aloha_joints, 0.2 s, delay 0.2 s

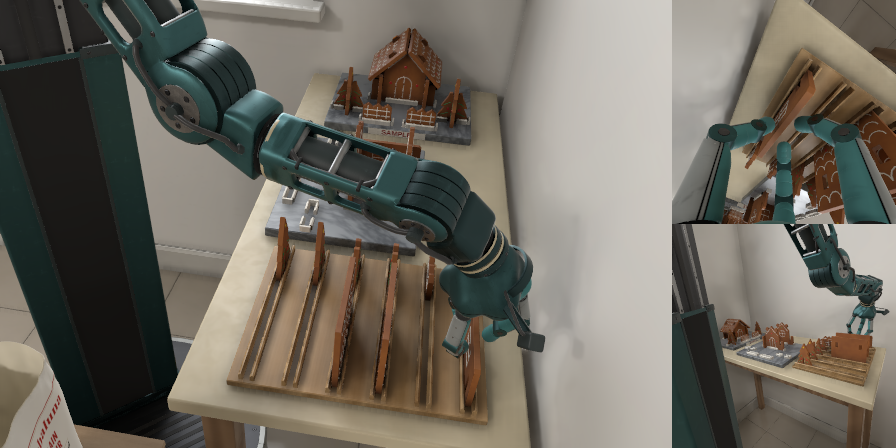R joints -33 31 55 27 -48 157, 491 344 81, -12 18 -98, -67 -74 -5, 29, tips 0 -21 153, 20 12 152, -20 12 152. Torso joints 756. Base. Camera 823 -107 658, -64 45 -62, 54 84 5
[-0.569, 0.545, 0.951, 0.466, -0.846, 2.748, 0.19, 0.000, -0.021, 0.153, 0.020, 0.012, 0.152, -0.020, 0.012, 0.152, 0.756, 0.000, 0.000, 0.000]

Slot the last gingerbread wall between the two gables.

[-0.574, 0.551, 0.908, 0.478, -0.809, 2.730, 0.10, 0.000, -0.012, 0.153, 0.014, 0.007, 0.152, -0.014, 0.008, 0.152, 0.756, 0.000, 0.000, 0.000]
